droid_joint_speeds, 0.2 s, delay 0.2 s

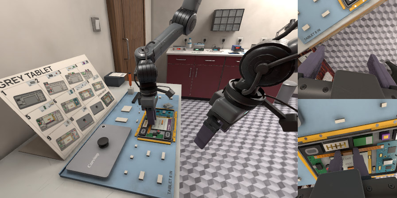R joints 16 4 -58 62 -48 -61 107, 282 19 33, -10 3 -99, -14 -99 -1, 25. L joints -57 20 -3 122 -24 -46 -12, 109 214 138, 18 -21 -96, -77 -64 0, 94. Torso joints 727. Base. Camera 254 511 395, 7 -88 -47, -100 -8 -1

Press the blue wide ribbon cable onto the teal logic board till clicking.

[0.04, 0.22, -0.01, 0.22, -0.35, 0.11, -0.28, 0.80, 0.00, 0.00, 0.00, 0.00, 0.00, 0.00, 0.00, 0.01, 0.000, 0.000, 0.000, 0.00]
